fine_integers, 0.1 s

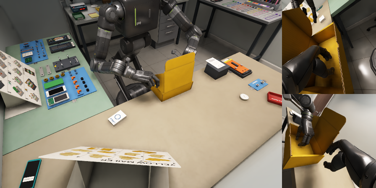R 470 -224 917, 36 35 -87, 62 61 50, 31, tips 15 23 124, 23 68 125, 7 70 125, -10 40 66, -21 39 59. L 454 -31 817, 0 0 -100, -20 98 0, 33, tips 15 -23 124, 24 -71 125, 6 -71 125, -10 -40 66, -21 -39 60. Base. Camera 948 -649 1524, -56 40 -73, 58 81 -1
46958,-22425,91676,11046,26345,6996,3076,1487,2346,12423,2289,6843,12550,669,7002,12505,-983,3991,6597,-2112,3933,5924,45439,-3066,81705,-3079,31254,-7,3291,1514,-2323,12373,2382,-7137,12504,635,-7093,12496,-961,-3987,6639,-2126,-3902,5960,0,0,0

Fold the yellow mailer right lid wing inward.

46203,-19374,91604,12577,25361,6744,3100,1447,2306,12429,2361,7006,12589,666,6988,12501,-995,4033,6532,-2161,3925,5849,45244,-2593,80342,-3135,31297,332,3181,1520,-2546,12377,2377,-7472,12582,559,-7022,12608,-966,-3986,6644,-2105,-3905,5971,-5,3,0
